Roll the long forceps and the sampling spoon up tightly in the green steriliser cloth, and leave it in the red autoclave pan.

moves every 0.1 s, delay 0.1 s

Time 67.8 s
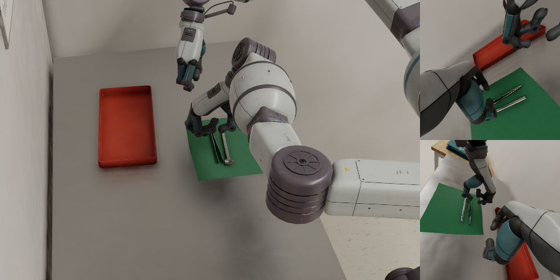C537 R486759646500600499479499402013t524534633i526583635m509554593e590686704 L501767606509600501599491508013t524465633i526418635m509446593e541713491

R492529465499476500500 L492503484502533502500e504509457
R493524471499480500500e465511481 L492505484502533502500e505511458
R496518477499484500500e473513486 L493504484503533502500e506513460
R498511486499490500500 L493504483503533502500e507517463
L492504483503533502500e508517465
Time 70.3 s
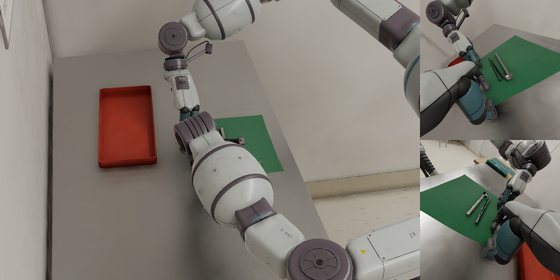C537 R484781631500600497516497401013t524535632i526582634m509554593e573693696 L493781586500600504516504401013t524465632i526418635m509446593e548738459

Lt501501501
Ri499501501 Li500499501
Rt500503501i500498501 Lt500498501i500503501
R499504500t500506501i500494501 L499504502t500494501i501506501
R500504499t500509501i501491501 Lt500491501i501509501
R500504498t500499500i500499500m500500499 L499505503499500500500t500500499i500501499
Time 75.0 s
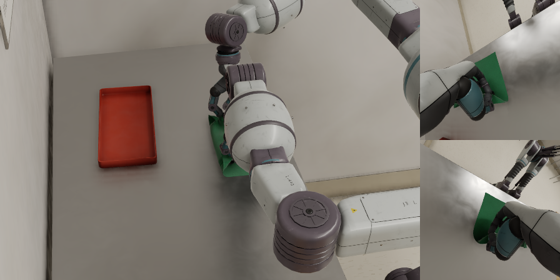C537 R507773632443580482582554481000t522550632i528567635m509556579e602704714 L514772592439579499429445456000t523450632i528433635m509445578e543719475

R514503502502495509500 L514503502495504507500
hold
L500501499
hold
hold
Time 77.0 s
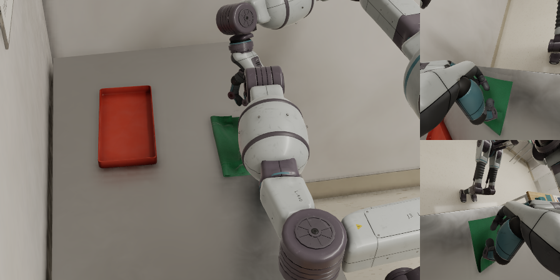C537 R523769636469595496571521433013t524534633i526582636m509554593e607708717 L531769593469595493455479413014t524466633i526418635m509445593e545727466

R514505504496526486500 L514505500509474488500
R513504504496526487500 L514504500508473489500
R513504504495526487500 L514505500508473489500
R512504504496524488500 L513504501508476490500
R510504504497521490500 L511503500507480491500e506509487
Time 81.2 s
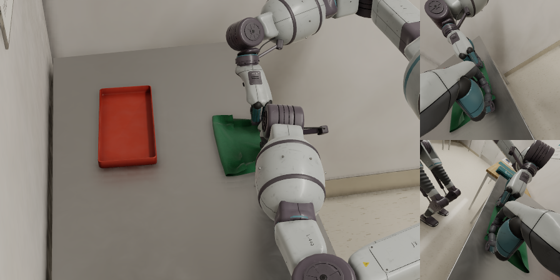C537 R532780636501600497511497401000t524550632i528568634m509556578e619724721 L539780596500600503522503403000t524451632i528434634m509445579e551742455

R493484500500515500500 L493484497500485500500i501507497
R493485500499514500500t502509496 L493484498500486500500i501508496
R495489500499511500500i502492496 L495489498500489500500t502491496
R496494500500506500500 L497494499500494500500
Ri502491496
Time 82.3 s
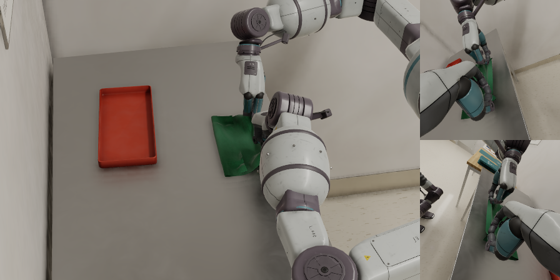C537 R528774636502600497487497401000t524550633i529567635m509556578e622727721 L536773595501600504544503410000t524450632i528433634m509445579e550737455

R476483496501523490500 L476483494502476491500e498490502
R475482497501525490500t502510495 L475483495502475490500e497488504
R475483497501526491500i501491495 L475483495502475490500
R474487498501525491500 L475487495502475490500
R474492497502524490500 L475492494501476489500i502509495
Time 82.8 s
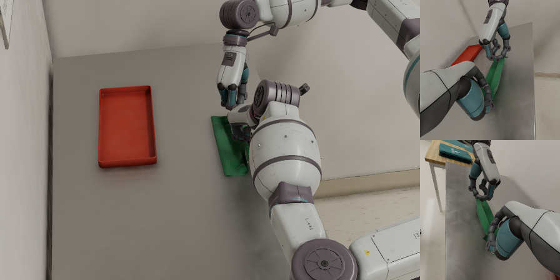C537 R516764634519598495445506417000t524550633i529567635m509556578e612713719 L523764593516598511579494439000t524450632i528433635m509445579e549733457

R473498497505522488500e472470488 L473498494499478487500
R472504497507521485500e465464483 L472504494498479484500
R471510497508520484500e461460478 L472509494497480483500
R471513497508520484500e459461474 L472513493497481483500
R469518496509517486500 L469518492497484484500
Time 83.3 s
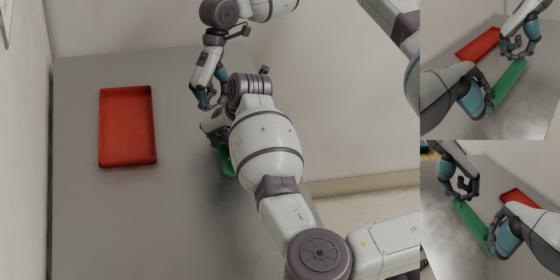C537 R504764632537592493424526440000t524551632i529567635m509556578e599699712 L512764590533593518591473469000t524451633i528433635m509445579e547732462

R467523496508513488500 L466522493497487486500
R469524496507509491500 L468525493497490489500
R474521498505507493500 L475521495498493492500e497504512
R486512500 L486512496498496496500
R496505501501502499500 L496504498
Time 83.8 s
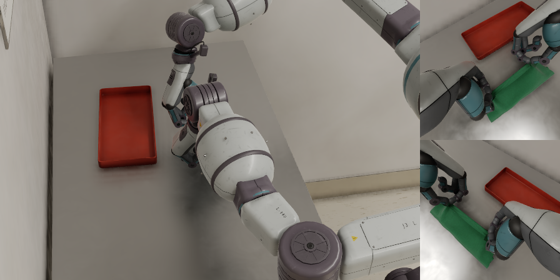C537 R489775630555583494421549463000t524551632i529567635m509556578e576686695 L497774588550583523586450491000t524451633i528433635m509445579e545735470

hold
Rt502509496
hold
hold
Ri501490495
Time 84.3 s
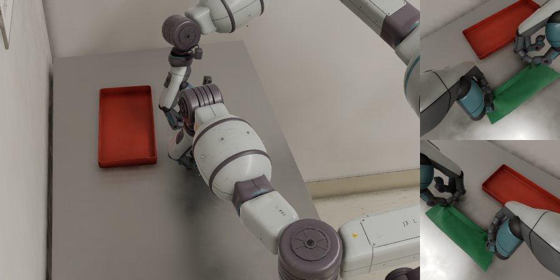C537 R489775630555583494421549464000t524551633i529567635m509556578e576686695 L497775587550584523587451492000t524451633i528433635m509445579e545735470

R500500501 L499500500
hold
Ri501490494
Rt502510495
hold
hold
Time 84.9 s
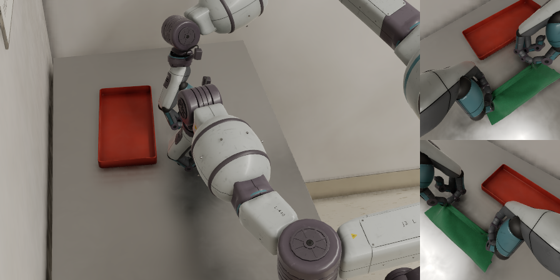C537 R489775630555584494421549464000t524551633i529567636m509556578e576686695 L496775587550584523587451492000t524451633i528433635m509445579e545735470

R500498500 L500498500
R500497500t501506496i500493495m500499503 L500496500t502494497i501506497m500500502
R500497500t501497499i499502498m500498508 Lt501502499i499497499m500500507
R500497500500500501500t501498500i500501500m500499508 L501497500500500501500t501502500i499498500m500502510
R502491500499501505500t501494501i499505501m500499506 L503492501500499505500t500506501i498493501m500500508
R505485500497502510500t500492501i499508501m500500503 L505485502500498510500t500509501i499491501m500500507
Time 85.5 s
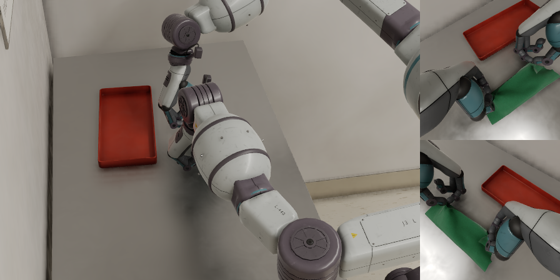C537 R489774630554584494420549464000t524549632i528568635m509554586e576686696 L496773587549584523587451492000t525452632i528431634m509446587e545735470

R510482499496502514500t500489501i499510500m500500506 L509482505500498515500t500511501i499489501m500500503
R515486497495503516500t500488501i499511500 L512485508499498517500t500512502i499489500m500500503
R518494494495503517500t500489501i499511500 L514494512499497518500t500511502i499490500
R520502491495502517500t500489501i498511500 L516503516499497517500t500511501i499490499e499492501
R522507489495502517500t500490500i498510500m500500501 L517508518499498517500t500509499i499492500
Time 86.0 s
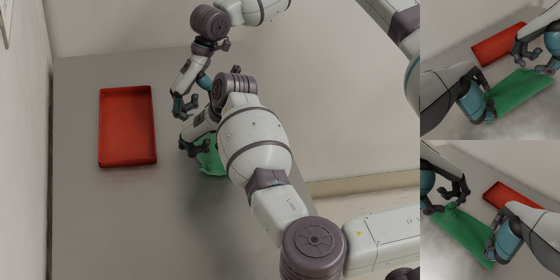C537 R495769627528595485409521465017t524532634i526585635m509554592e596694710 L501768592521595524598479497020t524470635i526414635m509445592e545730467

R522508489495502517500 L518507519499498517500i499495500
R521507490495502516500t500496499 L517507517499498516500t500502499
R518506491496501513500 L514506514499499513500
R510504494497501507500 L508504508499499508500
R503502497
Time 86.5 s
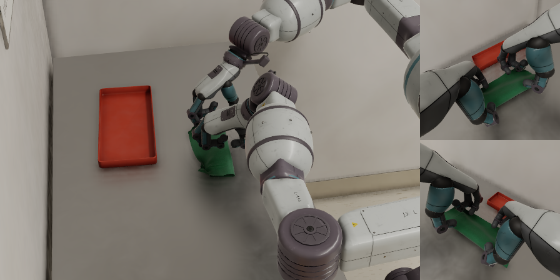C537 R503772622504598478406497467028t524525633i524592635m509554593e611712718 L507771599497597522600503499027t524475633i525409635m509445592e544729470

R499500500500500500500
R500500500
hold
hold
hold
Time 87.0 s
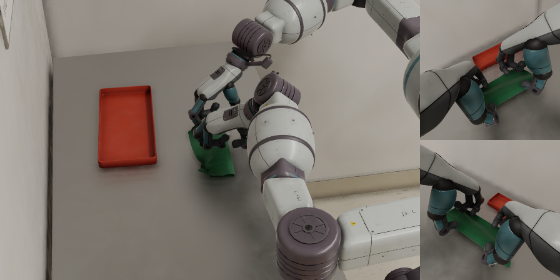C537 R503772622504597478406496467028t524525633i524592635m509554593e612714719 L507771599496597522600504500027t524475633i525409635m509445592e544729471

R499502500 L499502500
R500510500 L498510500
R501519499 L498519500
R501524499 L498524501
R500522499 L499522501
R500515499 L500516501
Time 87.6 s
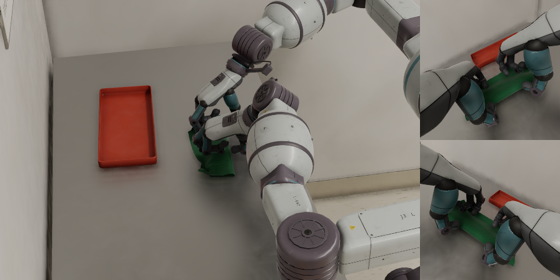C537 R503778622504597478406496467028t524525633i524592635m509554593e612714719 L506777600496597522600504500027t524475633i525409635m509445592e544733472

R501509498 L500509501
R500506499 L499507501
L499506501t500501501
L499505501
Rt500500502i500498500 Lt500500501i500502500
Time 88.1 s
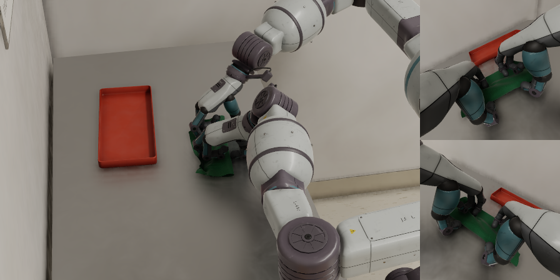C537 R503781621504598478406497467027t524525632i524592635m509554593e610713718 L507781600497597522600503500027t524474632i525409635m509445592e545736472

Rt501504502i501495500 Lt500496501i500505500
Rt500504501i501495500
Ri501495500 Lt500496501i500505500
Rt500504501i500495500 Li500505500
Ri500495500 Lt500497501i500505500
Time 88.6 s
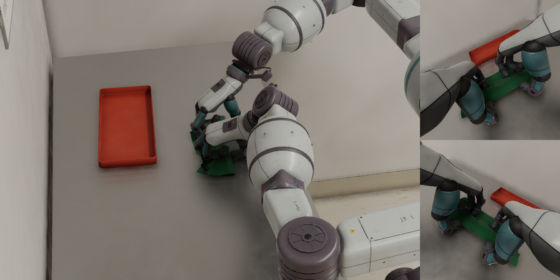C537 R504781621504598478406497467022t524527632i525586635m509554593e610713718 L507781600497597522600503500022t524472632i525414635m509445592e545736472

Rt500503501i500495500 L498506500t500497501i501505500
R499506500t500504501i501495500 Lt500497501i501505500
Ri501495500 Lt500496501i501505500
Rt500504501i501495500 Lt500496501i500505500
R498505500t500504501i501495500 Lt500499501i500501500
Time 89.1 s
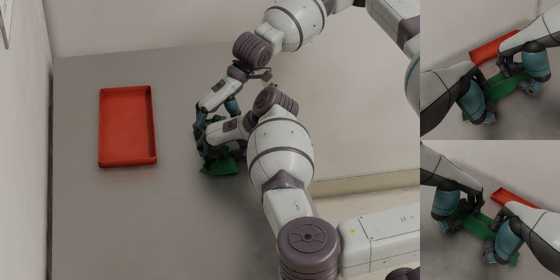C537 R504781621504598478406497467015t524531633i526579635m509554593e611713718 L507781600497597522600503500016t524469633i526420636m509445592e545736472

Rt500504501i500495500 Lt500495499i501506498m500500499
R498506500t500504501i500495500 Lt500491497i502511495m500501496
Rt499505501i500495500 Lt500487496i502514494
Rt500502500i501497499 Lt500488496m500500496
Rt500508498i501492496m500500497 Lm500500496
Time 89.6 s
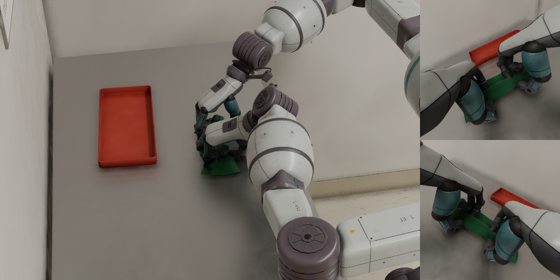C537 R504781621504598478406496467008t525535633i527574636m509554593e611713718 L507781600496597522600504500013t525467633i526420635m509446589e545736472

R499506501t501512495i503488493m500499496 Lm500500496
Rt500513495i502487493 Lm500500496
Rt500512496m500500496 Lm500500496
R499505500i502487494m500500496 Lm500500496
Rm500500496 L499506500m500500496
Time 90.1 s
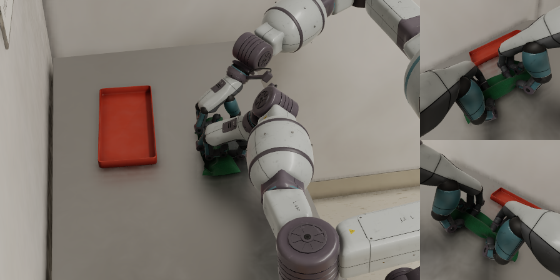C537 R503782621503597478406496468005t526537632i527573635m509554588e611714718 L507781600496597522600504500012t525466632i526420635m509446582e545736472

Rm500500496 Lm500499497
Rm500500496
Rt500512496m500500496 Lm500498499
Rm500500497
R500501500i503487494m500501497 L499503501
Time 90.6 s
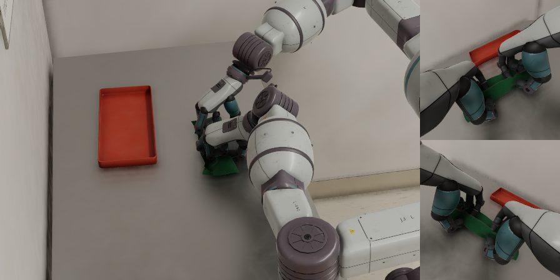C537 R503782621503597478405496468005t526538632i527572635m509554582e611713718 L507781600496597522600504500012t525465632i526420635m509445579e545736472

R500498500 L499499501t500489497
R499495500i502487494m500502498 L499496500i502514495
R500492500t500513495i501486493 L499493500
R500489500 L500492500t500489496i502512495
R500485501t500513495i503487494 L500487500t500487495i502512495
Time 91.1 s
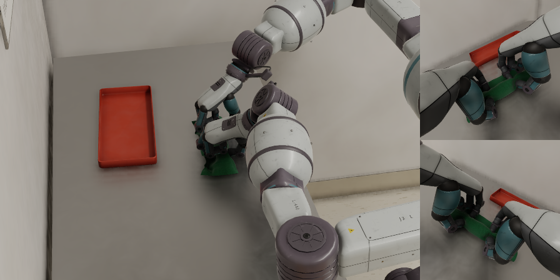C537 R503780621504597478405496468004t526538633i527571635m509556578e611714718 L506779600496597522600504500011t525465633i526424635m509444578e544735472

R497477503 L497477502i502513495e498485502
R493471507500500499500i503486493 L493470506500501499500e497480507
R482476517501500495500t499514494 L481475517501501495500t500486494e495484519
R472488526501500492500 L470488528501501492500t501485493i503514493e494493531
R464499533501500490500 L461498534502502490500e494500539
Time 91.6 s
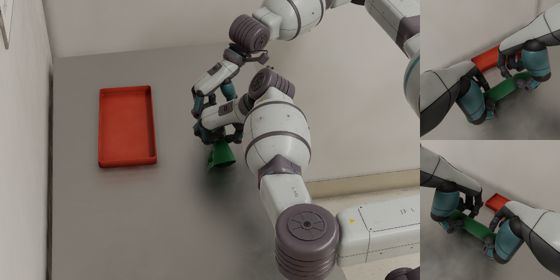C537 R499768626507597479405500469004t527539633i529571637m509556578e608707717 L502768604501597523600499499011t525465634i526425636m509444578e542729479

R462502535501500490500i501484491 L460501536502502490500e495501542
R463501535502500490500 L462501535502502491500e496491542
R465500533502500491500 L464500534502501492500t500485494e497473542
R468499530501501493500t501510497i498492496 L467499529502501493500t499494499i500504500e499470538
R474501524501501494500i497492496 L473499524502500494500e501482533
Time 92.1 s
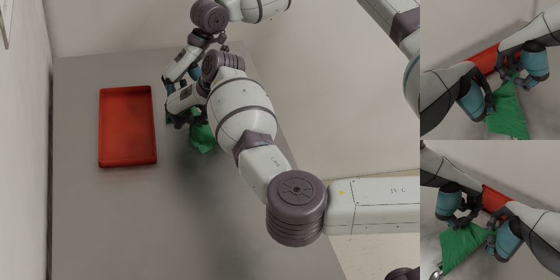C537 R483768641523595480406516470000t525545631i533563633m509556578e596695710 L485768620517595524599483496000t526454629i529436630m509444578e541724497

R485501514501501496500 L484501514501500497500t500493498i501506499
R494500505t501510495i498490494 L494501505t500492497i501508498
Rt502509496i501490494 Lt500491496i501508497
Rt501506498i500493497 Lt500493497i501506498
Rt501504499i497495498 Lt500496498i501503499
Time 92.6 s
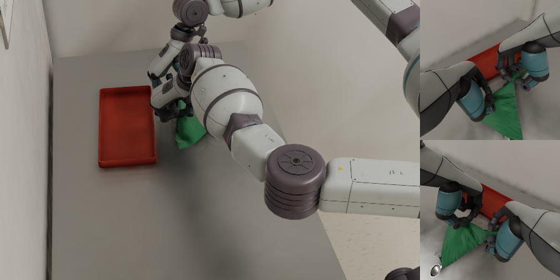C537 R476768648528594481407522471000t524546632i532563635m509556578e590692706 L478768627523594525597478496000t525453632i528437633m509444578e541720506

hold
Rt501505498 Lt500495499i501504499
Ri500494496
Lt500495498i500504498
Lt500494497i500505497
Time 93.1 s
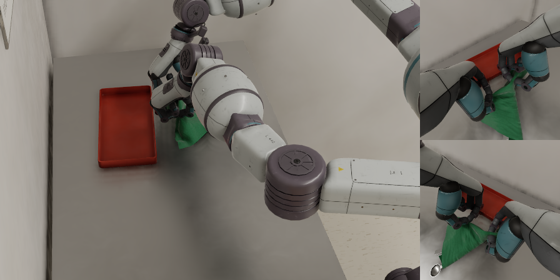C537 R476768648528594481407522471000t523545633i528564636m509556578e590692706 L478768627522594526597478496000t525452633i529437635m509444578e541720506

hold
hold
hold
hold
hold
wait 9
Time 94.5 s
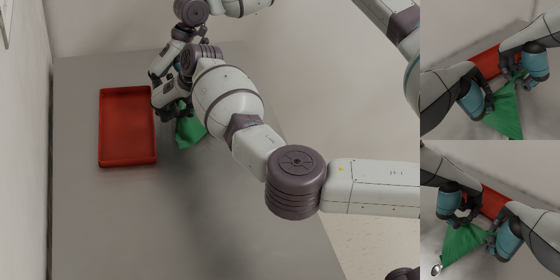C537 R476768648528594481407522471000t523545633i528564635m509556578e590692706 L478768627522594526597478496000t525452633i528437635m509444578e541720506

hold
hold
hold
hold
hold
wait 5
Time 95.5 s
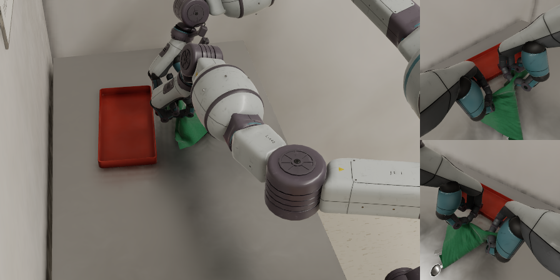C537 R476768648528594481407522471000t523545633i528564635m509556578e590692706 L478768627522594526597478496000t525452633i528437635m509444578e541720506

hold
hold
hold
hold
hold
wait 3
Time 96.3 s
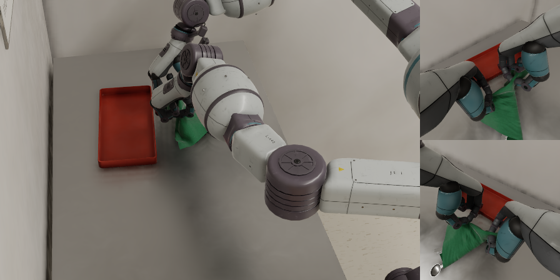C537 R476768648528594481407522471000t523545633i528564635m509556578e590692706 L478768627522594526597478496000t525452633i528437635m509444578e541720506

hold
hold
hold
hold
hold
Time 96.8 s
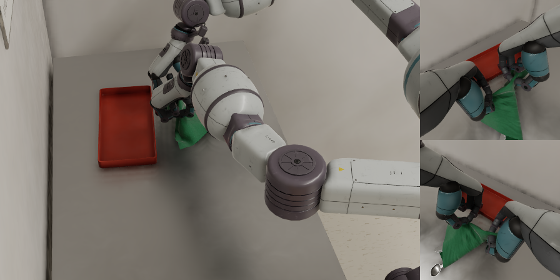C537 R476768648528594481407522471000t523545633i528564635m509556578e590692706 L478768627522594526597478496000t525452633i528437635m509444578e541720506

hold
hold
hold
hold
hold
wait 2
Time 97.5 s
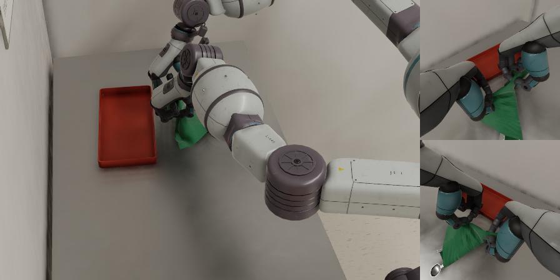C537 R476768648528594481407522471000t523545633i528564635m509556578e590692706 L478768627522594526597478496000t525452633i528437635m509444578e541720506

hold
R504504506500497503500 L500499496499508503500
R509509512499495506500 L500498492498517506500t500499499i500499499m500501503
R513513516498495508500t502506498i501493496 L500497488498523508500t500507500i499489500m500502509
R514513517498496508500 L501497489498526509500t500513501i498482501m500500510
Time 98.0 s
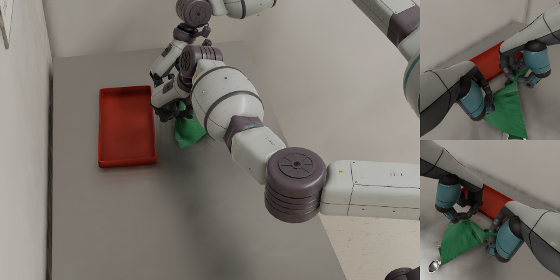C537 R478771651524595481407517467000t523545633i528564635m509556578e596698710 L478768625521596521597483482000t524452633i528436634m509444580e541720501

R515512518499499508500 L501497488498526509500t500513501i498484501m500502510e500497478
R515510518499501508500 L501498487498526509500m500500507e500493479
R516510518498502507500 L500496486498526509500t500503500e501496478
R516511518498501507500t502505498i501494497 L501497487498527509500e501504481
R514511517499501507500t502502499i501499498m500499503 L501497487498527509500
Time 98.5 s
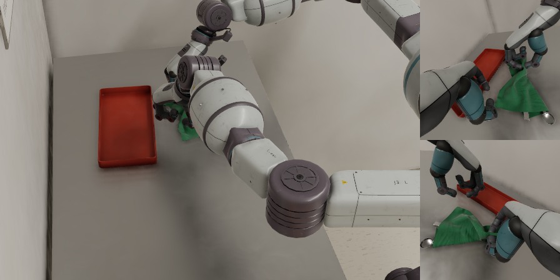C537 R484776659512597479406504466000t523545633i528564635m509556578e608711717 L478767618512599510583495445013t524466634i526418635m509446593e541719493

R513510515499501506500t501496500i499509499m500498509 L501498487498526508500
R508506509500501503500t501492501i498516500m500499508 L501499487498523507500
R503501504500500501500t501501501i499505501m500499510 L500498490498520506500
R498494500502494501500t500501501i499502501m500500507 L500499493499512504500
R496489500503488502500t500499500i500502500
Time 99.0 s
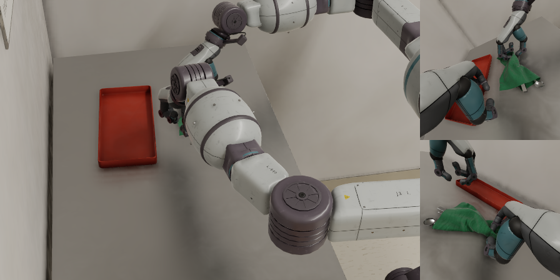C537 R489780665504597478406496467004t524540633i527576635m509554588e619724721 L478765612501600504553503415013t524466633i526418635m509445593e541723486

R495484501504484504500t500493500i499507500 L500500500500501500500
R495483501504482504500t500492500i499508500 L500500501
R495484501505482503500
R493485501505482503500i500502500
R492488501504481503500
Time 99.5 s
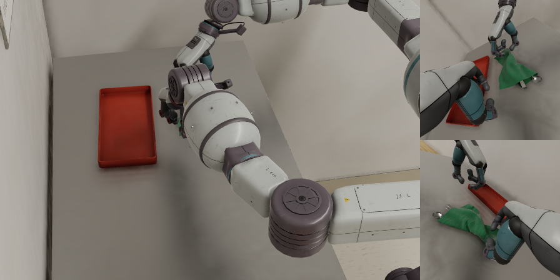C537 R487772665503599486420494441013t524535633i526582636m509554592e612714719 L478766612499600503549503413013t524466633i526418635m509445593e541724485

R491490503504479503500
R489492504504476502500
R487494504503474502500e465475484
R485496504503472502500e461478481
R485497505503472502500e462484480
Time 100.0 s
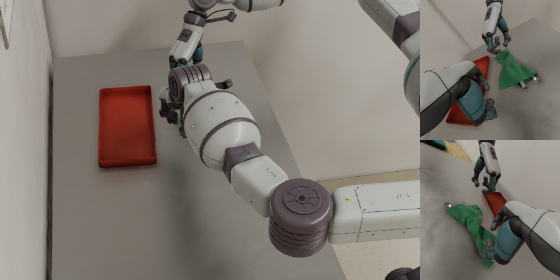C537 R481767667502600493450495414013t524534633i526582636m509554592e598702712 L478766611499600503549503413013t524466633i526418635m509445593e541724485

R486497504503475502500e464486480
R489498503502480501500e471489482
R494498502502488501500
R498499501
hold
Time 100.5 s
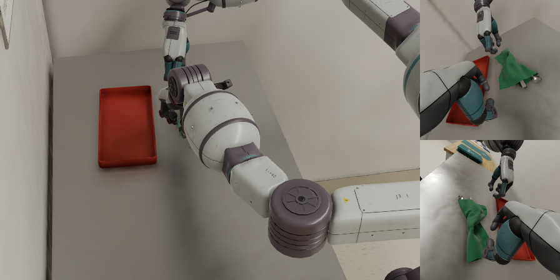C537 R476766669500600497481497402013t524534633i526582636m509554592e586698705 L478766611499600503549503413013t524466633i526418635m509445593e541724485

hold
hold
hold
hold
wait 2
R498502498500492500500 L500501505500502500500
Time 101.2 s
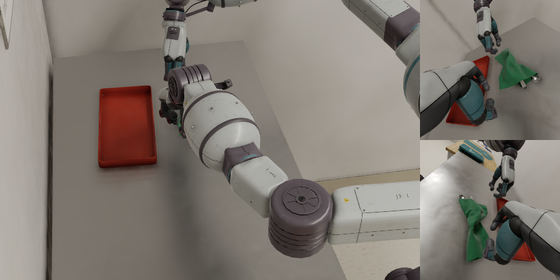C537 R476766669500600497482497402013t524534633i526582636m509554592e586698705 L478766611499600503549503413013t524466633i526418635m509445593e541724485

R496504496500483500500 L500503511500505500500e499499511
R493505494500476500500 L500506518500508500500e498501519
R491506495500474500500 L498507521499510500500e499497523
R491506495500473500500 L500508526500511500500e499496527
R492506495500473501500 L500506527500512501500e499497531
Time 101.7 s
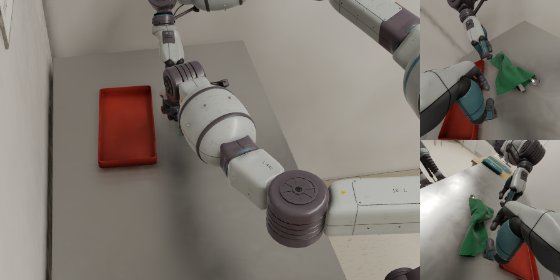C537 R473768667500600497515497401013t524534633i526582636m509554592e575697698 L478768619500600503538502408013t524466633i526418635m509445593e541724492

R493506494500473501500 L500507525500511501500e500498529
R493506494501474500500 L500506522500510501500e500495527
R493505495501476500500 L499505518500508501500e501496522
R494504495501480500500 L500504513500506500500
R496502497501488500500 L500501507
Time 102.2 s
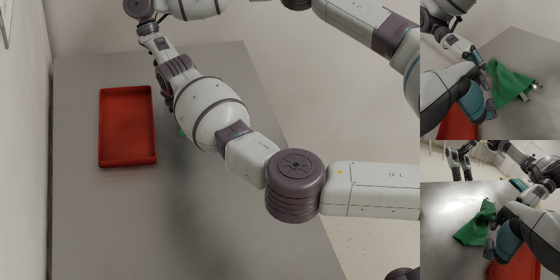C537 R469771664500600496559497419013t524534633i526582636m509554592e557698683 L478771631499600503521503402013t524466633i526418635m509445593e541722508

R499501499501495500500 L501500503501501500500
hold
R501500501500500500500
hold
hold
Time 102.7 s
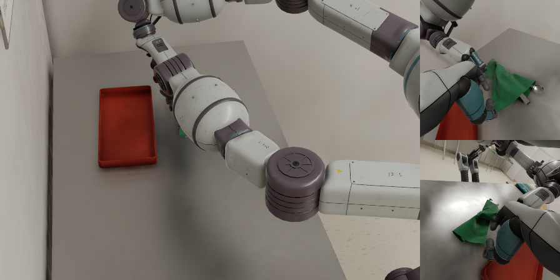C537 R469771664500600497562497422013t524534633i526582636m509554592e556698681 L478771631499600503520504402013t524466633i526418635m509445593e541723508

hold
hold
R500500501
hold
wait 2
R504509499500499500500 L501509500
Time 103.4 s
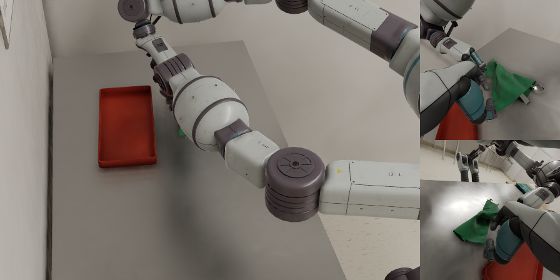C537 R469771664500600497562497422013t524534633i526582636m509554592e556699681 L478771631500600503520503402013t524466633i526418635m509445593e541723508

R507518498 L503518501
R507522499500499500500 L503522501
R503518500500499500500 L501519502
R501515500 L500516500
R500514499 L500514500e500504501
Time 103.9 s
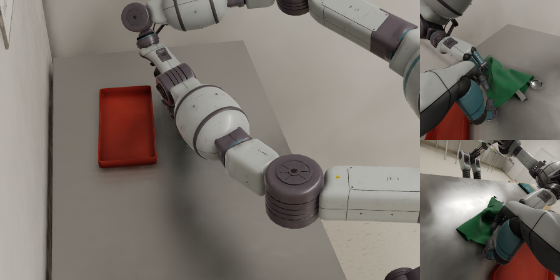C537 R471780664500600497563497423013t524534633i526582636m509554592e557701683 L479780632500600503520503402013t524466633i526418635m509445593e541728508

R500509499 L500509500
R500505500 L500505500499500500500
hold
Li500499501
Ri499502501
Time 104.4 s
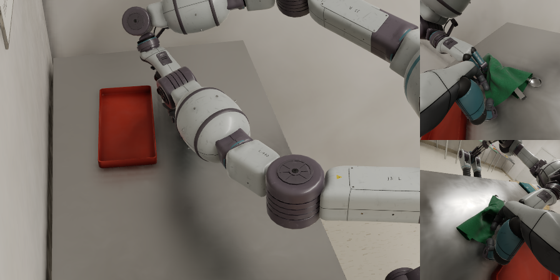C537 R472781664500600497563498423012t524535633i526581634m509554592e557702683 L479781632499600503520503402012t524465633i526419635m509445593e541728508

Rt500503501i500498501 Lt500497501i500503501
R500504501t500507501i500494501 L499504501t500494501i500506501
Rt500510500i501491501 Lt500491501i501509501
Rt500500499i500499500 Lt500499500i500501500m500500499
Rt501503498i501497498m500500497 Lt501497498i501503498m500500496
Rt501507497i501494497m500499496 Lt501493496i501507496
